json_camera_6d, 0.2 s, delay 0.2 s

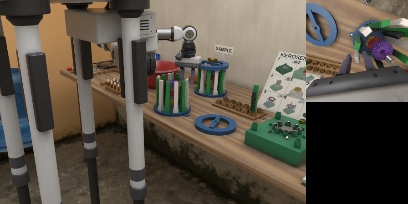R 160 -95 1398, 0 94 35, -93 -12 34, 34. Base. Camera 558, 0 -93 -35
{"arm": {"position": [0.160, -0.095, 1.398], "rotation": [-0.364, 0.326, -0.872, -0.931, -0.123, 0.343], "gripper": 0.034}, "base": [0.000, 0.000, 0.000]}

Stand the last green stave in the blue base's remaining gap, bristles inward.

{"arm": {"position": [0.183, -0.148, 1.371], "rotation": [-0.196, 0.344, -0.918, -0.980, -0.064, 0.186], "gripper": 0.034}, "base": [0.000, 0.000, 0.000]}
